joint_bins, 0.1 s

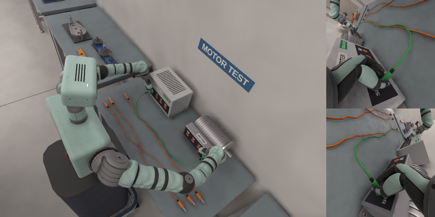R joints 57 48 -63 52 129 -71 -76, 563 -295 68, 22 -13 -97, -3 99 -14, 8, tips 17 26 104, 19 47 106, 4 47 105. L joints 47 46 -40 55 115 -81 -68, 552 321 71, 21 14 -97, -2 99 14, 24, tips 13 -21 105, 17 -58 105, 4 -57 105. Torso joints 368. Base. Camera -57 -539 1208, 42 46 -78, 83 -55 12

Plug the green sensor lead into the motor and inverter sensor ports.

128 128 128 128 128 128 128 0 128 128 128 128 128 128 128 128 128 125 129 128 132 126 131 128 79 128 128 128 128 128 128 128 128 128 128 128 128 128
